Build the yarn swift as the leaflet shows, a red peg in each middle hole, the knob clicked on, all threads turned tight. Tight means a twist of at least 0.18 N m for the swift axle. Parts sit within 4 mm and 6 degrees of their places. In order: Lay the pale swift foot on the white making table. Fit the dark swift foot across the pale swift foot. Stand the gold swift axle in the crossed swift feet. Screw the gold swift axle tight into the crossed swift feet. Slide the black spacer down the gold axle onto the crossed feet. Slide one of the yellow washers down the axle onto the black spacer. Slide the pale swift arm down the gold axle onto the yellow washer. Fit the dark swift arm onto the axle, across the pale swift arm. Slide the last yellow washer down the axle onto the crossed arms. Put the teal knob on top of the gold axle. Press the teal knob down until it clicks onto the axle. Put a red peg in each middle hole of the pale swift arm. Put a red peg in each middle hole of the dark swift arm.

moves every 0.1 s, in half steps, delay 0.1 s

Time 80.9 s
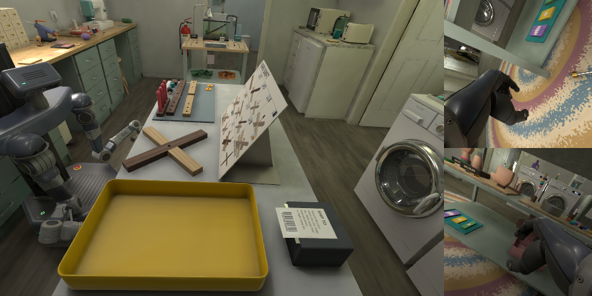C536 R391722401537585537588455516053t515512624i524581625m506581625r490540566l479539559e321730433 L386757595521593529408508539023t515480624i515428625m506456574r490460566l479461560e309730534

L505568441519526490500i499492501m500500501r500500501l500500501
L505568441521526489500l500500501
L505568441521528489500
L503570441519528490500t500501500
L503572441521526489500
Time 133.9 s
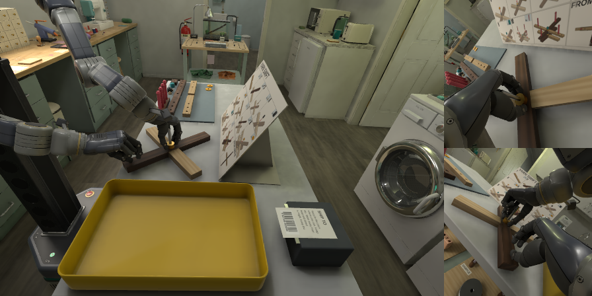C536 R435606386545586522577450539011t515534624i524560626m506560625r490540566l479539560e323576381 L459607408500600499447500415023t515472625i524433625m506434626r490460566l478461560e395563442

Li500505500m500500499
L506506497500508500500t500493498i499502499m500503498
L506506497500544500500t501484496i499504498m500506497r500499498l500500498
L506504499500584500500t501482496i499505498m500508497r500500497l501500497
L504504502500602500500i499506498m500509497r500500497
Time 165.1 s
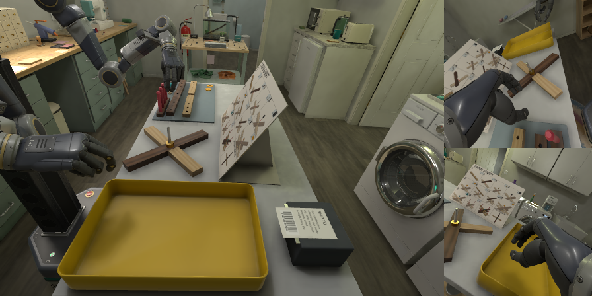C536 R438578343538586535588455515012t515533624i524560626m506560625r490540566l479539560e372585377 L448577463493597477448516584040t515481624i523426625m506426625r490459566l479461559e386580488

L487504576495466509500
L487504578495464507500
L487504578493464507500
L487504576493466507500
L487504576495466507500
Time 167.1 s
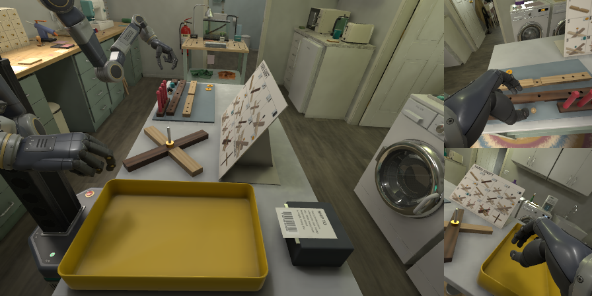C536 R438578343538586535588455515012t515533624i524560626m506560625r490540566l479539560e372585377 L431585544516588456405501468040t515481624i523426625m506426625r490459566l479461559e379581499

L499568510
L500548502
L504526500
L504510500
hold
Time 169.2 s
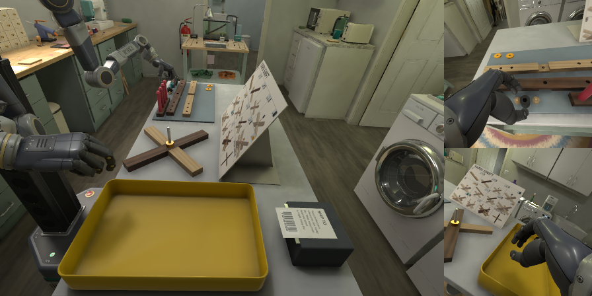C536 R438578343538586535588455515012t515533624i524560626m506560625r490540566l479539560e372585377 L431606542516588456407499464040t515481624i523426625m506426625r490459566l479461559e371584490

L507522491t500496500i500504500m500504500
L505514495t500495500i500505500m500505500
L504512498500500500500t500495500i500505500m500505500
Lt500496500i500505500m500505500
Lt500496500i500505500m500499500
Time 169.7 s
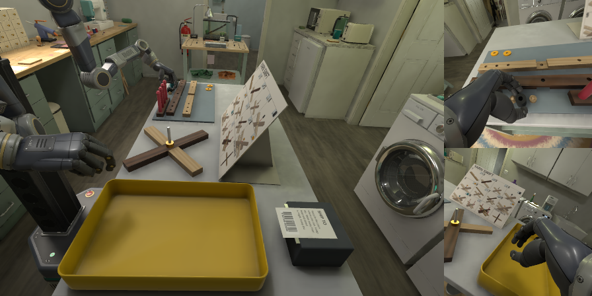C536 R438578343538586535588455515012t515533624i524560626m506560625r490540566l479539560e372585377 L432609540517589457407500463030t515476624i523431625m506431625r490459566l479461559e370585489

Lt500496500i500505500m500499500
Lt499495500i500505500
Lt499495500i500505500
Lt500498500i500501500m500501500
L502496502t501492497i499504498m500505498r500500499l500500499
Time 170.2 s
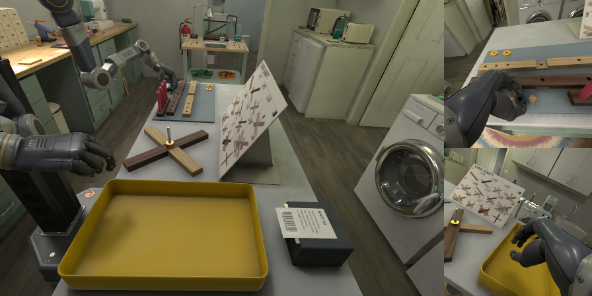C536 R438578343538586535588455515012t515533624i524560626m506560625r490540566l479539560e372585377 L432610540517589457407500464022t515472625i524437626m507431625r490459566l479461559e370585489

L502488502t502485495i499507497m499508497r500500497l500500497
L502484502t502485495i499508497l501500497
L504482502t501489497m500504499r500500497
L504476500t501492498i499506498r500500497l501499498
L502470500l501500498
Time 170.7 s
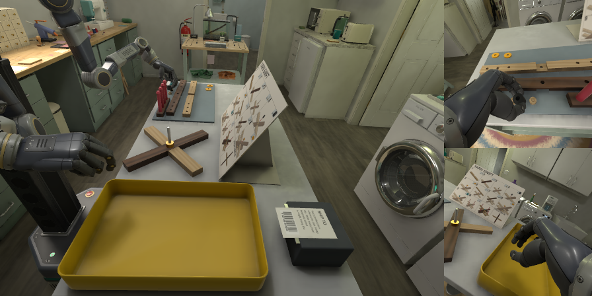C536 R438578343538586535588455515012t515533624i524560626m506560625r490540566l479539560e372585377 L432605540517589457407500463016t515468623i524438625m506434624r490459562l479461556e371585490

L502470500i499505499r500500497l500500498
L502476502l500500498
L504488500r500499497l500500498
hold
Lm500503499r500499498l500499498
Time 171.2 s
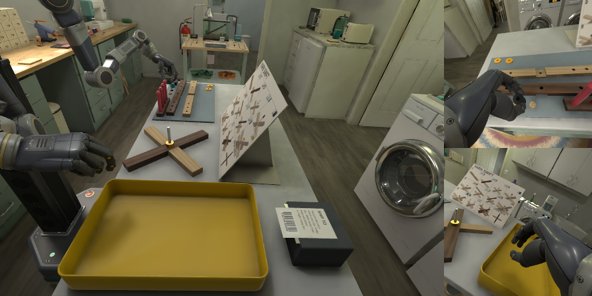C536 R438578343538586535588455515012t515533624i524560626m506560625r490540566l479539560e372585377 L432598540517589457407500463017t515468624i524438625m506434624r490459558l479460553e372584491

L502504502
hold
Lt501491498i499507498m500504499r499499499l500499499
L502494502
L502478502
L505454495
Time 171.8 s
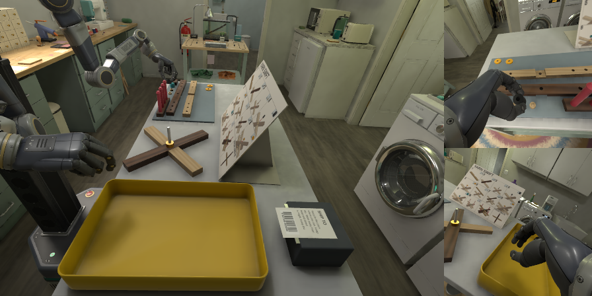C536 R438578343538586535588455515012t515533624i524560626m506560625r490540566l479539560e372585377 L432596540517589457407500464017t515469624i524439625m507435624r490458556l478459551e373584492

L508430483
L511424460502502500500
L516432434502502502500t501489497r500499500
L522452411502502502500t502487496m499505499
L524472398504502502500t502486496i498508498
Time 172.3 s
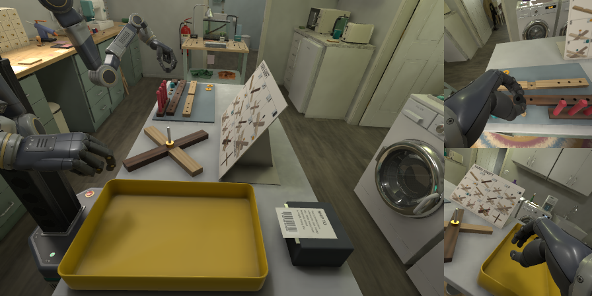C536 R438578343538586535588455515012t515533624i524560626m506560625r490540566l479539560e372585377 L435578526516590459407500464016t515469624i524439625m506435624r490457556l478459551e375584491

L526486392t502485495m500506498
L526496392502502500500i498509497m500507497
L526502392504502502500i499510497
L526502392504502502500
L526502392502502500500
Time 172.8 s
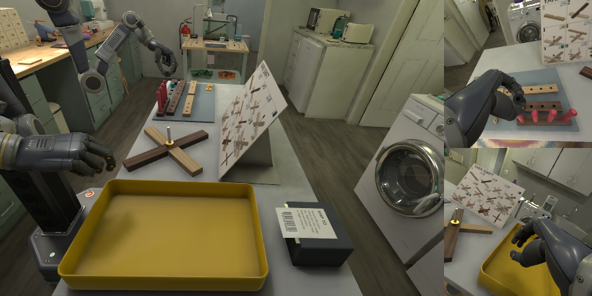C536 R438578343538586535588455515012t515533624i524560626m506560625r490540566l479539560e372585377 L441576497514592463406501466016t516468624i524439625m506435624r490457556l478459551e365586483

L526504392502502500500
L526504392504502502500
L526502392504502502500
L527502392504502500500
L527504392504502500500
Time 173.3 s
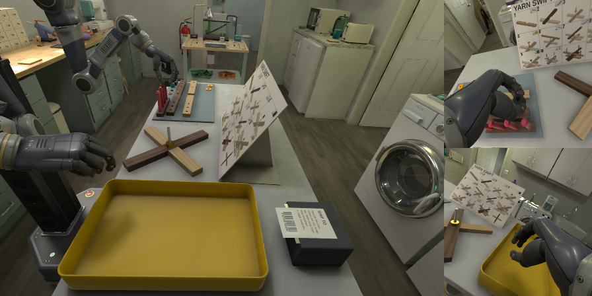C536 R438578343538586535588455515012t515533624i524560626m506560625r490540566l479539560e372585377 L447576467513593466405502468016t516468624i524440625m506435624r490457556l478459551e365586482

L525504390504504502500
L525502390
L525504390504502502500
L526504392504502502500
L525504390504502500500
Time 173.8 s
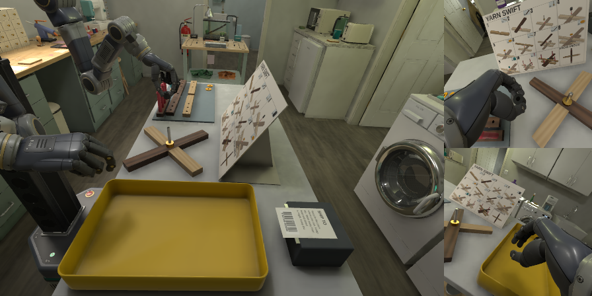C536 R438578343538586535588455515012t515533624i524560626m506560625r490540566l479539560e372585377 L453576437511595470405502470016t516468624i524440625m506435624r490457556l478459551e378583478

L525508390504502500500
L524516396504502502500t501490498i499506498m500504499
L523526407504502502500t501488497i498507498m500505499
L518534431502502500500t501486496i498508497m500506498
L510538465t502484495i498509497
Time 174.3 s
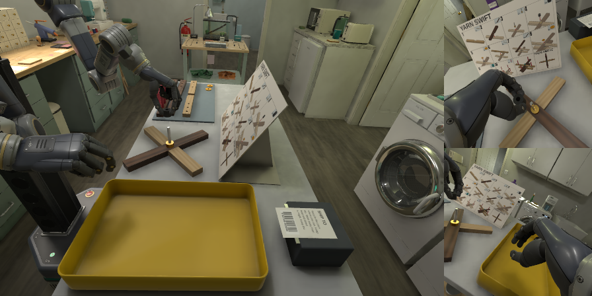C536 R438578343538586535588455515012t515533624i524560626m506560625r490540566l479539560e372585377 L458581411510596473404502471016t515469624i523439625m506435625r490457556l478459551e389578468

L505532489
L502518500t501489497i499506498m500504499
hold
hold
L506508499502502502500
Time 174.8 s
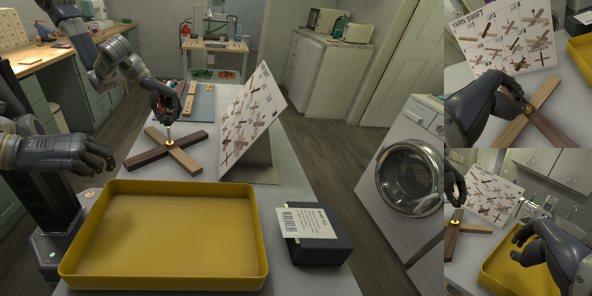C536 R438578343538586535588455515012t515533624i524560626m506560625r490540566l479539560e372585377 L458585410511596473404503471016t515469624i523439625m506435625r490457556l478459551e388579468

L506512499504502504500
L506516499504500504500
L504520500504500504500
L504518500
L504516502
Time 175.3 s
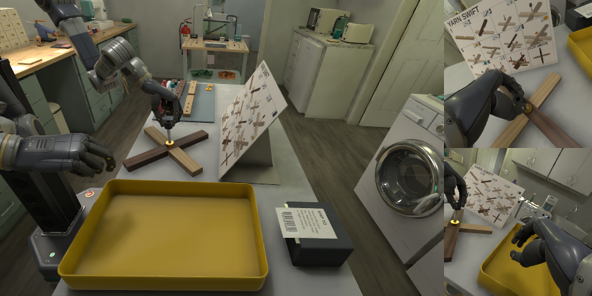C536 R438578343538586535588455515012t515533624i524560626m506560625r490540566l479539560e372585377 L459588409508597476404501472016t515469624i523439625m506435625r490457556l478459551e389578468

hold
hold
hold
L504514500
L504528500
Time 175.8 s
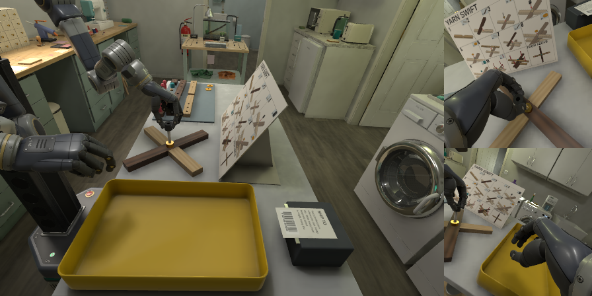C536 R438578343538586535588455515012t515533624i524560626m506560625r490540566l479539560e372585377 L459590409508597476404501472016t515469624i523439625m506435625r490457556l478459551e388578468

L502536502
L504538502
L504540502
L504538502
L504536502
